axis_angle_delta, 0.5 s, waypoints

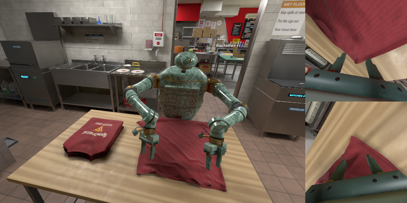R 683 -156 875, 34 0 -94, -55 -81 -20, 60. L 682 189 873, 34 3 -94, -56 81 -18, 60. Base. Camera 1225 -25 1467, -88 -17 -43, -20 98 2

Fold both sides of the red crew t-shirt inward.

right position: 1.2 -2.6 -0.3; rotation: -0.39 -0.22 0.89 20.2; gripper: 5.4
left position: 1.2 2.6 -0.3; rotation: 0.37 -0.20 -0.91 20.0; gripper: 5.4
base: 0.0 0.0 0.0
